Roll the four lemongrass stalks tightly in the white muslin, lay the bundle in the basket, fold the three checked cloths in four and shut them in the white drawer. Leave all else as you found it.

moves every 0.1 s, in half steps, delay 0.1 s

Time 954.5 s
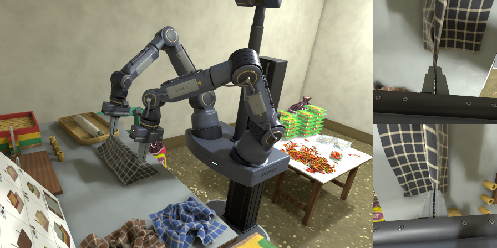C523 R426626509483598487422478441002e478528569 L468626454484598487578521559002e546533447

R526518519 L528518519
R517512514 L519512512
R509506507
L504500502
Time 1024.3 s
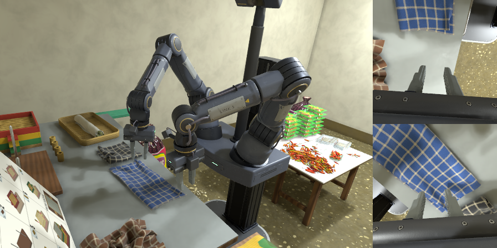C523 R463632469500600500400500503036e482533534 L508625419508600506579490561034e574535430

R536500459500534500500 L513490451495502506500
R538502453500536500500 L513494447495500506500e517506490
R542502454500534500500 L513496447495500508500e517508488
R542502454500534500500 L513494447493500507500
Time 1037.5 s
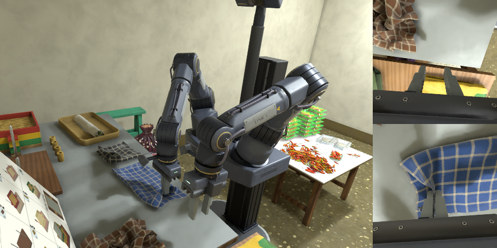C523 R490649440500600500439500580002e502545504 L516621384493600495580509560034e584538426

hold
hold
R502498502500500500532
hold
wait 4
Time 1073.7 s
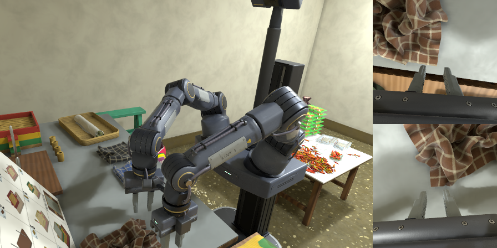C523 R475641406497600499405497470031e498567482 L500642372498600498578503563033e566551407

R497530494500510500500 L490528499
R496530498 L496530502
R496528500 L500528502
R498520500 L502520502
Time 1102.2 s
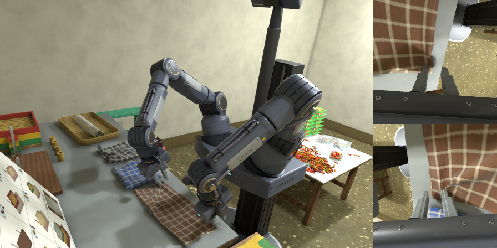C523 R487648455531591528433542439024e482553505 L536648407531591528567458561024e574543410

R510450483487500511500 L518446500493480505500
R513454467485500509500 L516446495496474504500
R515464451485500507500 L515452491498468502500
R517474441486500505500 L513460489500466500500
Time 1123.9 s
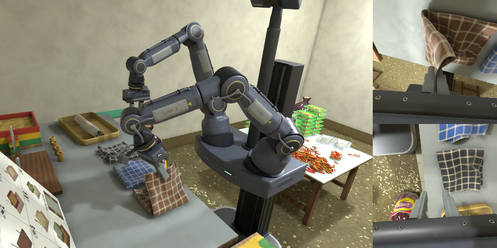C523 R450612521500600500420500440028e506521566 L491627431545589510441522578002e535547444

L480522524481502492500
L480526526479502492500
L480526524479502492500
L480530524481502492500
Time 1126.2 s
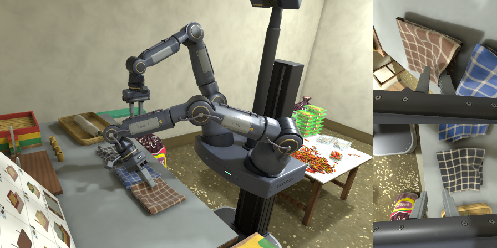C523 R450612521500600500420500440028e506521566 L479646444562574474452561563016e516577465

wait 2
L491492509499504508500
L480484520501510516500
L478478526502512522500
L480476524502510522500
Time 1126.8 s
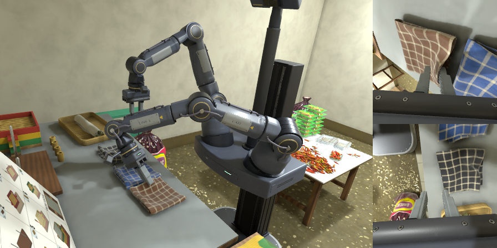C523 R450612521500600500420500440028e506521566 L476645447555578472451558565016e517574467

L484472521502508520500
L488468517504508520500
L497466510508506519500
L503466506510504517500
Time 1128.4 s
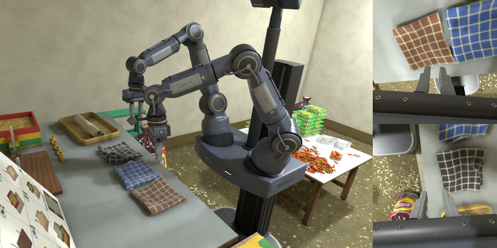C523 R450612521500600500420500440028e506521566 L484622452509598485474517595016e548531459

L536480501511536507500
L536484501511536507500
L534492499510534505500
L532496497506534505500
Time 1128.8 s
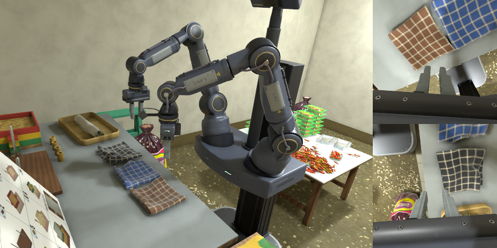C523 R450612521500600500420500440028e506521566 L491619452501600492499508600016e559525453

L533500495502536502500
L533504495500538502500
L531508495498538502500
L531510495496536502500
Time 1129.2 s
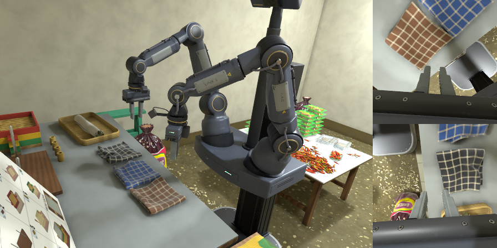C523 R450612521500600500420500440028e506521566 L496619451498600494521507597016e566522448

L531512493496536502500
L531512493496536502500
L529514493496538502500
L529514493498536502500
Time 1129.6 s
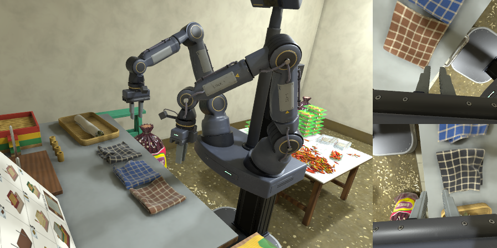C523 R450612521500600500420500440028e506521566 L503622450494599492549510587016e571521446

L531514495498538502500
L531512495496536502500
L531512493496536502500
L529512495498534502500
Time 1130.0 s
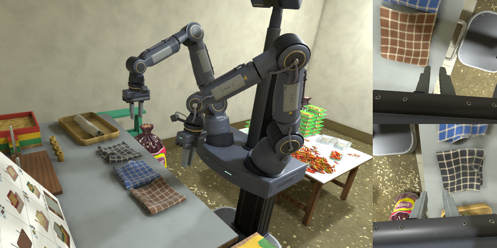C523 R450612521500600500420500440028e506521566 L509625449491599491570513570016e576520444

L518508496498524502500
hold
L502500500
hold
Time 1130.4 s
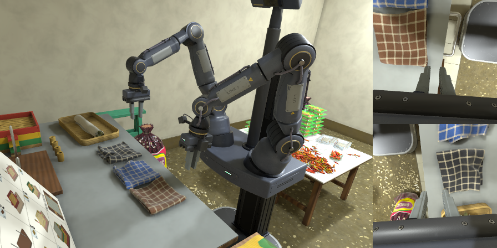C523 R450612521500600500420500440028e506521566 L512627448489599491579514559016e579520442

hold
hold
B496500500
B486500500
B476500500
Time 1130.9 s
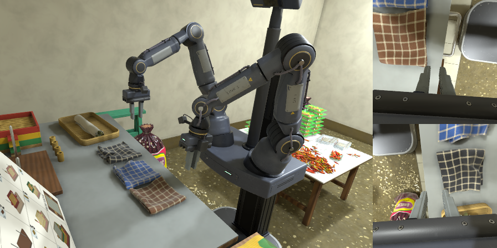C523 R450612521500600500420500440028e506521566 L512627448489599491579514560016e579520442

B476500500
B486500500
hold
B500500500
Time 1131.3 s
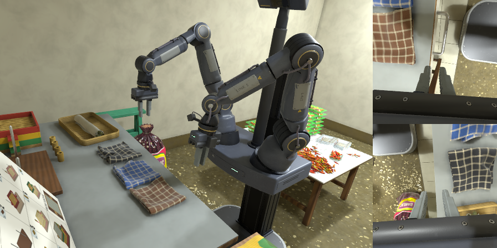C523 R458611527500600500420500440028e513521571 L519626454488599491579515559016e586520448

B499500500
B496500500
B495500500
B494500500
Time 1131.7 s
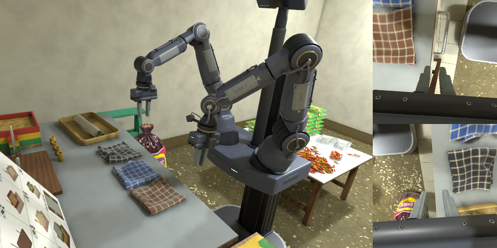C523 R458612527500600500420500440028e513521572 L519627454489599491579514560016e586520448

B494500500
B493500500
B493500500
B492500500
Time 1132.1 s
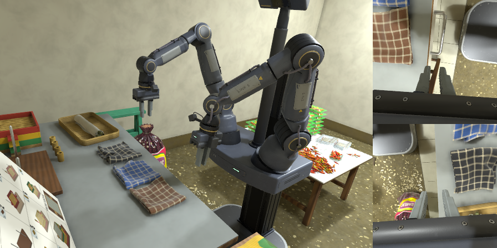C523 R460612528500600500420500440028e515521573 L521627455489599491579514560016e588520449

B491500500
B490500500
B490500500
B490500500
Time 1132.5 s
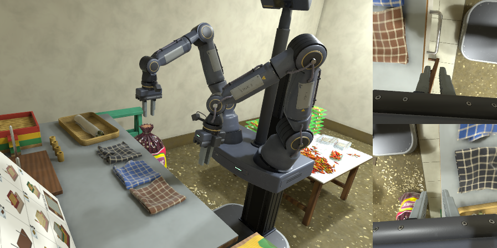C523 R463612531500600500420500440028e518521575 L524627458489599491579514560016e591520452

B490500500
B489500500
B488500500
B488500500
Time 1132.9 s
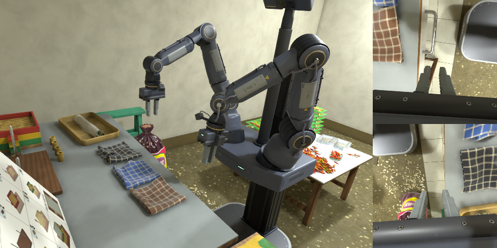C523 R466612533500600500420500440028e522521578 L528627460489599491579514560016e595520454

B489500500
B489500500
B489500500
B489500500
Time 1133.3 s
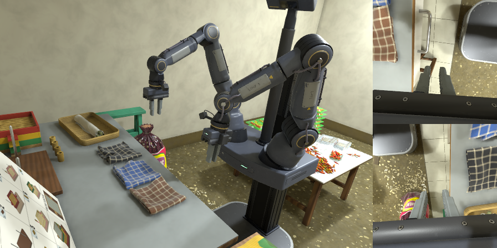C523 R470612536500600500420500440028e526521581 L532627463489599491579514560016e599520457

B490500500
B490500501
B491500501
B491500500
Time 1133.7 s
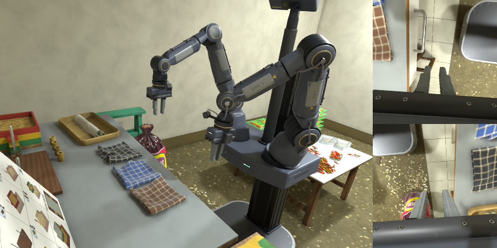C523 R474612538500600500420500439028e529521583 L535627465489599491579514560016e602520460

B492500499
B492500500
B493500500
B494500500
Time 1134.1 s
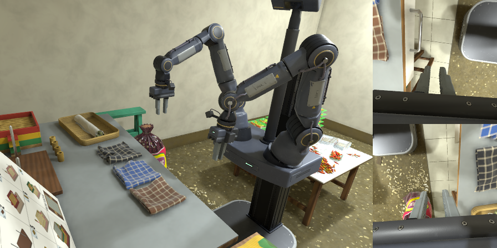C523 R476612541500600500420500439028e532521585 L538627468489599491579514560016e605520462

B495500500
B496500500
B497500500
hold
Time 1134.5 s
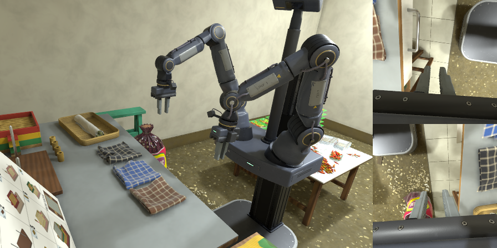C523 R478612542500600500420500439028e534521587 L540627469489599491579514560016e607520463

hold
hold
hold
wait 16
L492514503498500504520
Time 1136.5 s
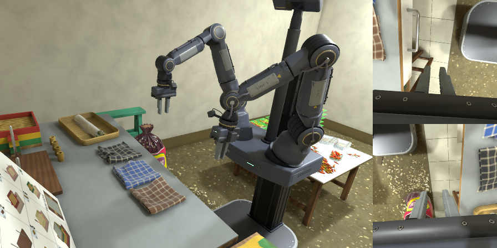C523 R478612542500600500420500439028e534521587 L540627469489599491579514560016e607520463

L478530504493500509500
L463550507491500513500
L455560508488500517500
L453566508488500517500
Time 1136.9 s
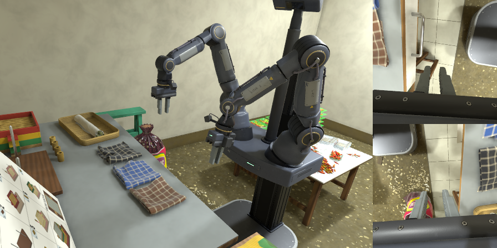C523 R478612542500600500420500439028e534521587 L534634470482597486578522559023e601521465

L453564508488500517500
L453564504488500517500
L456566498489500515500
L459564490491500511500
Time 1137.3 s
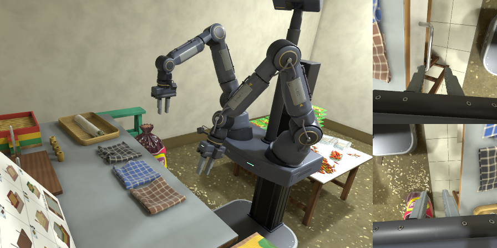C523 R478612542500600500420500439028e534521587 L524649471471593478574536556036e584526477

L463558487495500508500
L473546487497500506500
L485530491498500504500
L494514495
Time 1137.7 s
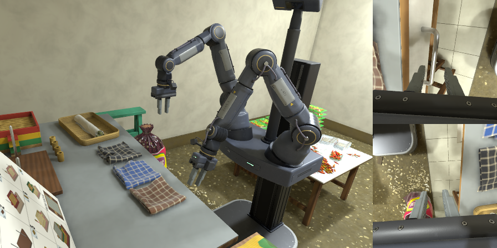C523 R478612542500600500420500439028e534521587 L517660468467591475573541555036e570535490

L500502498
hold
L502498500
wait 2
L498508498
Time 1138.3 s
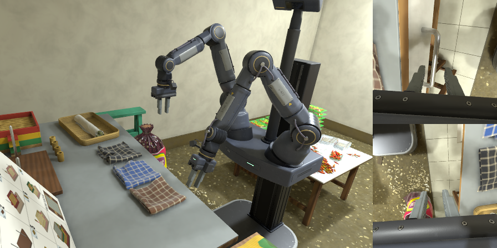C523 R478612542500600500420500439028e534521587 L516661468467591475572542555036e568537493

L495520493
L491530491
L489536489500500502500
L487540489
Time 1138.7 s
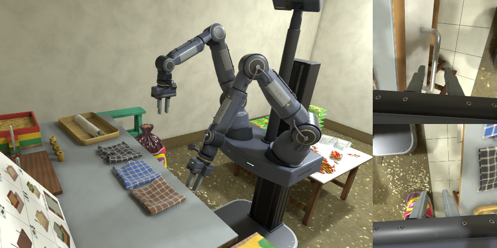C523 R478612542500600500420500439028e534521587 L514666467467591475572542555036e565540495

L487538489
L491530491
L495518493
L498508498
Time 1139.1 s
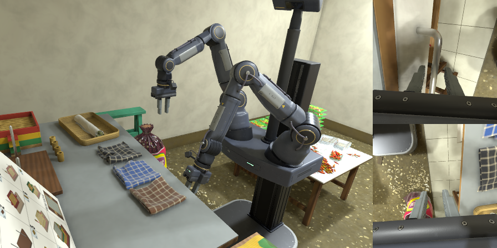C523 R478612542500600500420500439028e534521587 L512673465466591475572542555036e558549501

hold
hold
hold
L502498500500500500464
hold
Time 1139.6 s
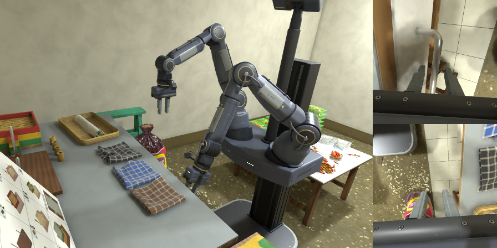C523 R478612542500600500420500439028e534521587 L511674465466591475572542555036e557550501

hold
hold
hold
hold
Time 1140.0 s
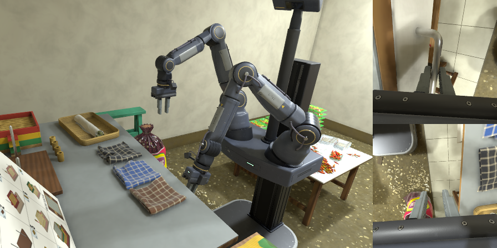C523 R478612542500600500420500439028e534521587 L511674464466590474572543555012e557550501

hold
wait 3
L510500505
L515500509
L525500516
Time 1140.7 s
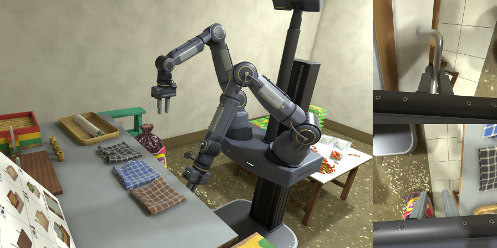C523 R478612542500600500420500439028e534521587 L511674464466590474573543554012e558550501

L530500521502498498500
L534500523
L532500523
L532500523502498498500
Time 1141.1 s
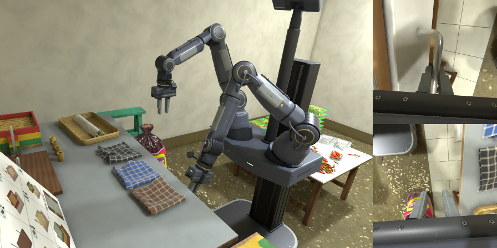C523 R478612542500600500420500439028e534521587 L515674467466591475573542554012e559551508

L530500523
L526500519502498498500
L521500516
L515500511502498498500
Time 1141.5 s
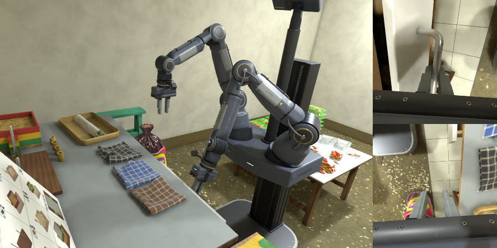C523 R478612542500600500420500439028e534521587 L519674470466591475573542554012e560551515

hold
hold
hold
L517500514504498496500
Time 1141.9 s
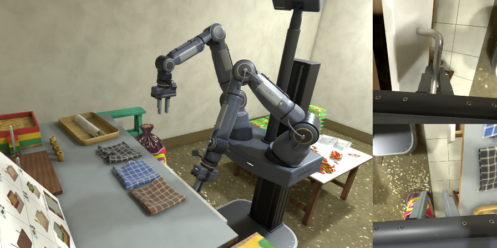C523 R478612542500600500420500439028e534521587 L520674471467591475573542554012e561551515

L528502521507498493500
L539502530509498489500
L549502537513498487500
L552502541513498487500
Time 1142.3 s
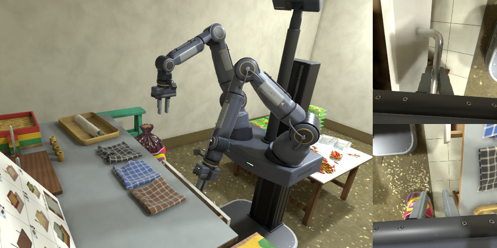C523 R478612542500600500420500439028e534521587 L524674474472593477575536555012e561548510

L550502541513498487500
L550502541515498487500
L548502541515498487500
L548502541515498487500
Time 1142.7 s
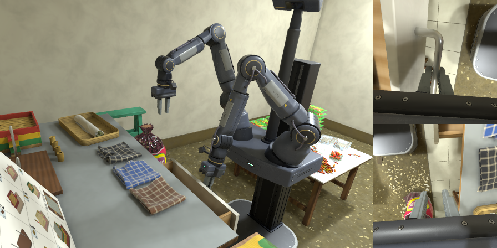C523 R478612542500600500420500439028e534521587 L533674480480597483578526558012e564542499

L548502543515498487500
L550504543515498487500
L550504543513498487500
L550504545513498487500
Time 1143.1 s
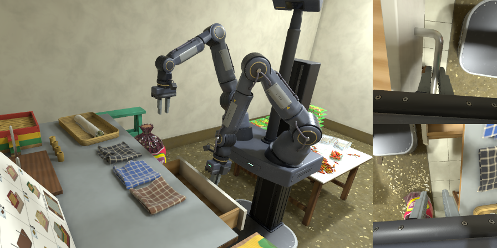C523 R478612542500600500420500439028e534521587 L542674486489599490579515559012e565539488

L548504543513498489500
L548504545515498489500
L548504545515498489500
L546504544513498489500
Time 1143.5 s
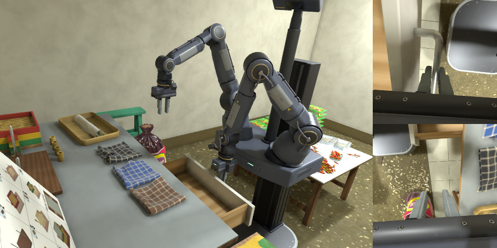C523 R478612542500600500420500439028e534521587 L551674493497600496580505559012e566539484

L541504540511496489500
L533504535511496491500
L524504528511498495500
hold
